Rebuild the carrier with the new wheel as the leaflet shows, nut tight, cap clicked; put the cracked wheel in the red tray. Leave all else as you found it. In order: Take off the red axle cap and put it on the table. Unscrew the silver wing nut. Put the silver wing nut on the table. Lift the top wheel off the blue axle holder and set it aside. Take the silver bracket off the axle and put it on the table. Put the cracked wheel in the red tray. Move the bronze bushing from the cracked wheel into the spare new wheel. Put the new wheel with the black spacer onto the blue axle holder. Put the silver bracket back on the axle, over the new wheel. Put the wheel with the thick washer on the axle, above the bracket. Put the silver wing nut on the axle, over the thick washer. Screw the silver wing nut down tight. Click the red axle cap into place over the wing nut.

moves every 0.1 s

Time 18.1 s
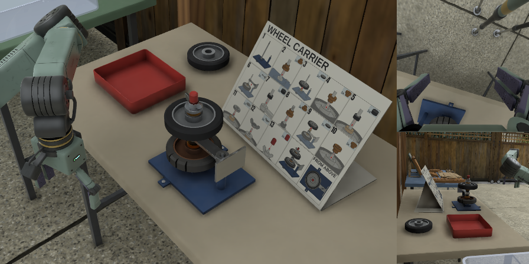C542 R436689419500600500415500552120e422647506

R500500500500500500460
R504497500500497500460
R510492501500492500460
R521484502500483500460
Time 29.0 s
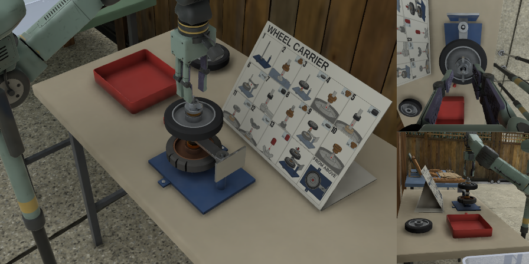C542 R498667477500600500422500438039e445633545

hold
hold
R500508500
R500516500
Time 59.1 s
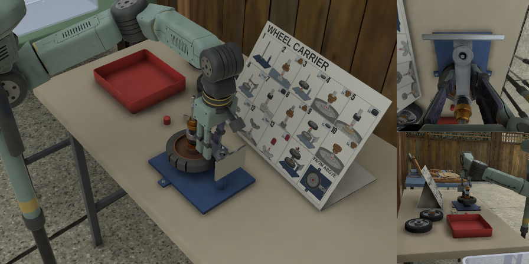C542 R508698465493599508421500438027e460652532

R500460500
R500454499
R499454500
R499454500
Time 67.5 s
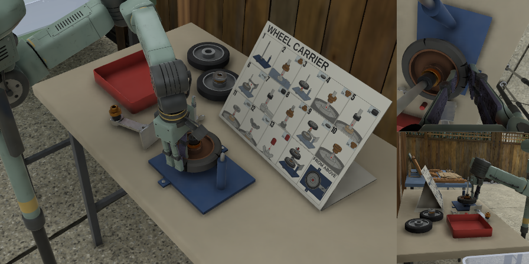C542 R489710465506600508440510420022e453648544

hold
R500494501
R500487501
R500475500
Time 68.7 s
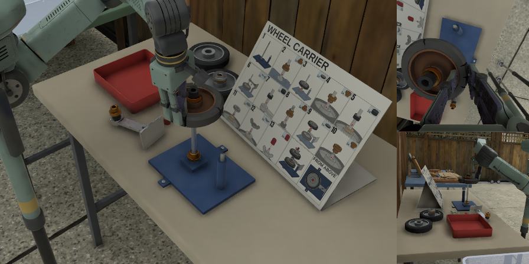C542 R489672466506600507441509420022e447632540

R499458501e496486490
R497463508e494489496
R493473517e489491507
R486488530
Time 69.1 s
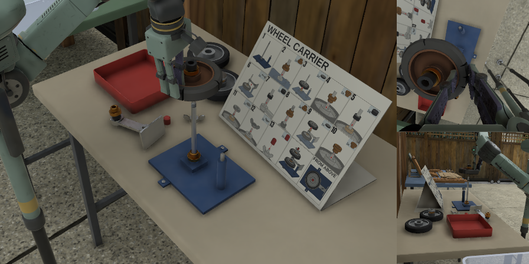C542 R488656469506600507440509420021e444627539

R481501541
R480510547
R480513546
R480518545
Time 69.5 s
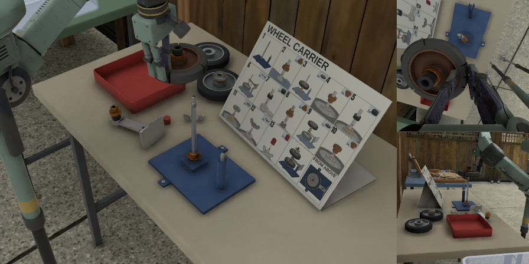C542 R479660489507600507440510420021e433631557

R481522543
R481526543
R481526542e465519532
R481526541e458513528
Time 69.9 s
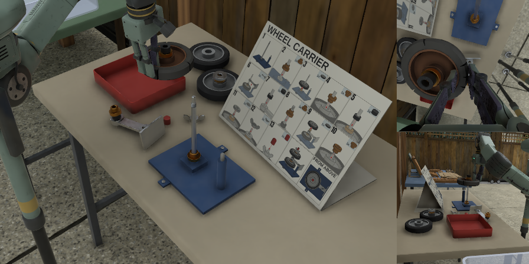C542 R471671507506600507440509420021e420641573

R481526541e457514525
R482526541e452509521
R482526540e451508517
R481526541e448505513
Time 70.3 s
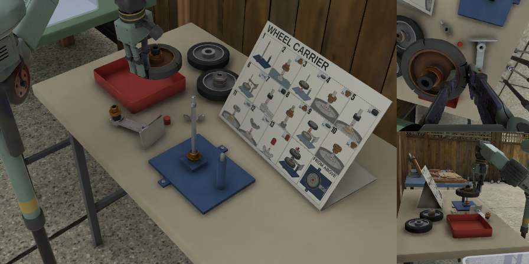C542 R463684526506600507440509420021e399647583

R482525540501500500500e452509510
R482525541e452509506
R482525540e452508503
R482524539e457512502
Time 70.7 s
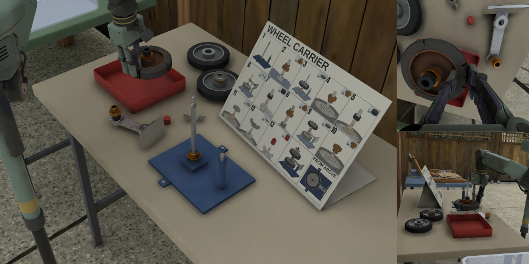C542 R455696544506600507440509420021e377652587

R483523537
R487517528
R492509517
R496503508
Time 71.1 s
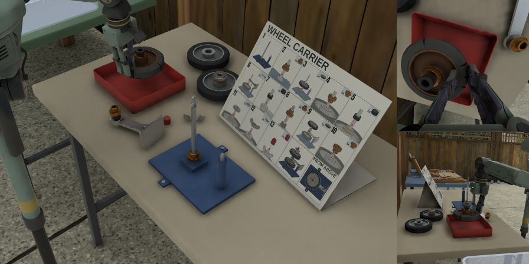C542 R450704556506600507440509420021e365659588

hold
hold
hold
hold
R501506498500500499500
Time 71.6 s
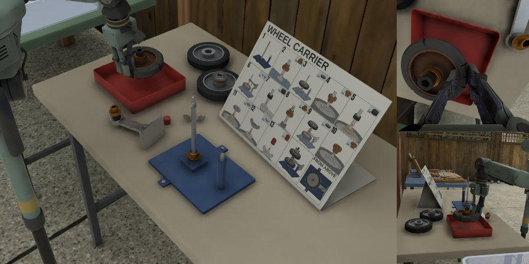C542 R449704557506600507440509420021e364659588

R501515497499500499500
R500524498499500500500
R500528500
R499522500
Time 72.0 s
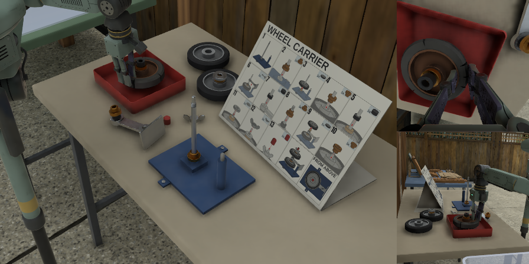C542 R450715556505600505440507420021e364664589

R499513499
R500505499
hold
hold
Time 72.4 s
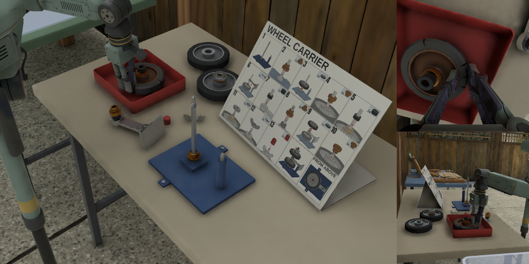C542 R449718556505600505440508420021e364666589

R500501500500500500514
hold
hold
hold
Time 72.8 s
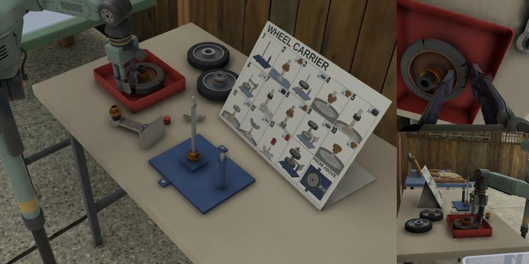C542 R449719556505600505440508420035e364666589

hold
hold
R500496501
R500488501
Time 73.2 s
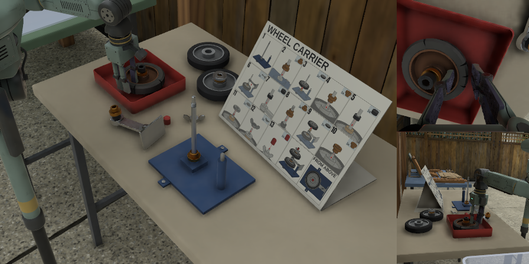C542 R449717556505600505440508420035e364666589

R501476502
R503466503499500500500
R506467508498500501513
R509478513498500502500
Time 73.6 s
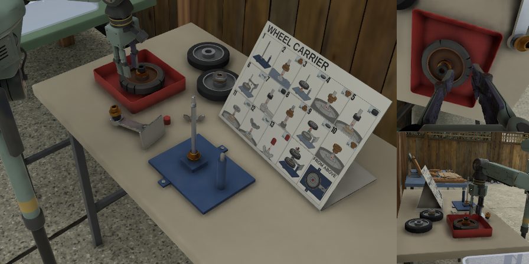C542 R451704559505600504440506420037e365660588

R512492517498500503500
R513501518498500503500
R513506517498500502500e509492499
R511509514498500502500e506489498
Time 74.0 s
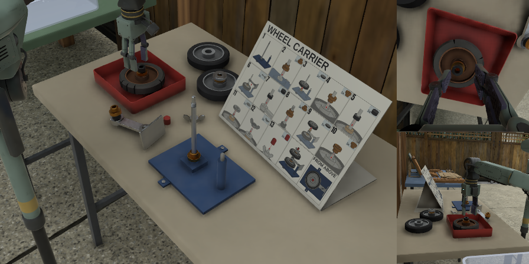C542 R457705566501600500440501420048e370658588

R507507510
R503503505
hold
R500500500
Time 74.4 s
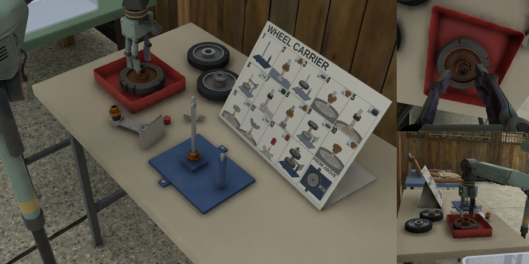C542 R458706568500600500440500420048e371656588

hold
R500504500
R500511499
R500517499
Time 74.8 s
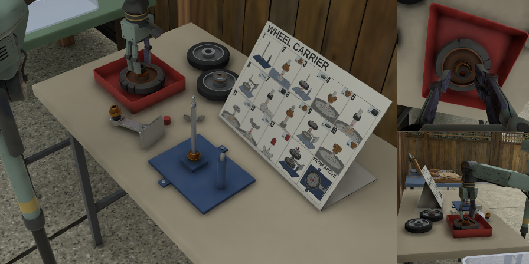C542 R458710568500600500440500420048e371657588

R500518500
R500514500
hold
R500501500
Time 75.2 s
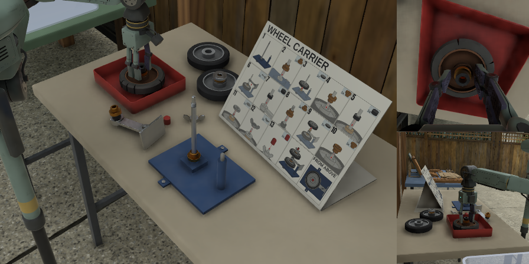C542 R458714568500600500440500420048e371660589

R500500500500500500460
R500500500500500500460
R500500500500500500460
R500500500500500500460
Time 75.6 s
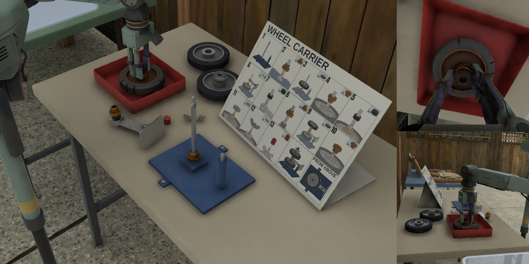C542 R458714568500600500440500420032e371660589

R500501500500500500465
hold
hold
hold
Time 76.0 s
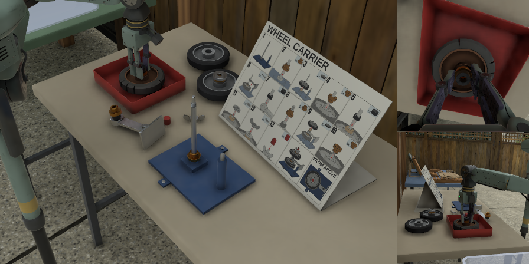C542 R458714568500600500440500420032e371660589

hold
hold
R500495500
R501488500
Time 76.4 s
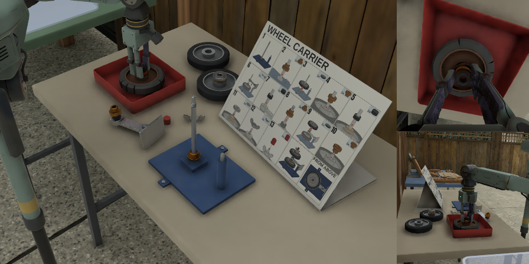C542 R458713568500600500440500420032e371660589

R505479503
R511474508
R525481517
R537494524
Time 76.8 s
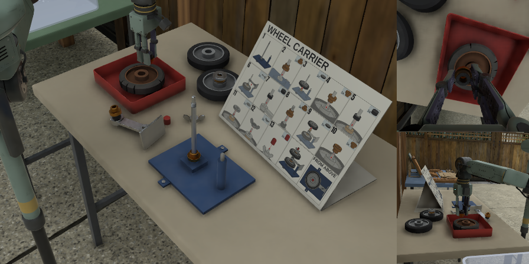C542 R466704573500600499440499420032e376656588

R544501528
R545503530
R546503531
R547503531
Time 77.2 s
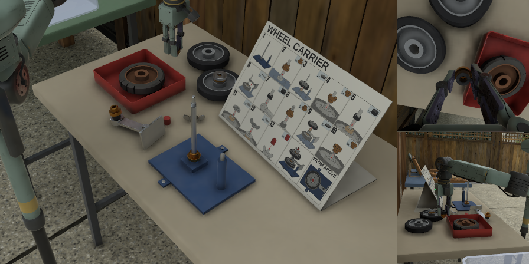C542 R486705586499600499440499420032e395657587

R547504531
R545504530
R540504527
R534504522
